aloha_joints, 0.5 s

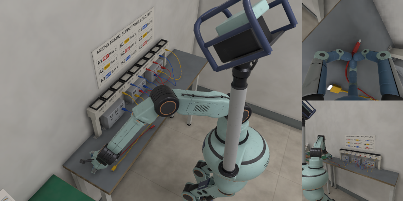R joints -47 57 76 121 -40 -13, 515 419 20, 52 -13 -84, 19 -95 26, 2, tips 0 -11 132, 9 5 131, -3 3 133. Torso joints 278. Base. Camera -101 924 1178, 36 -63 -69, -87 -49 0
[-0.825, 0.998, 1.321, 2.115, -0.699, -0.224, 0.01, 0.000, -0.011, 0.132, 0.009, 0.005, 0.131, -0.003, 0.003, 0.133, 0.278, 0.000, 0.000, 0.000]

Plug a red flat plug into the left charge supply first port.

[-0.823, 1.024, 1.310, 2.100, -0.690, -0.207, 0.08, 0.000, -0.017, 0.132, 0.014, 0.008, 0.132, -0.013, 0.008, 0.132, 0.278, 0.000, 0.000, 0.000]
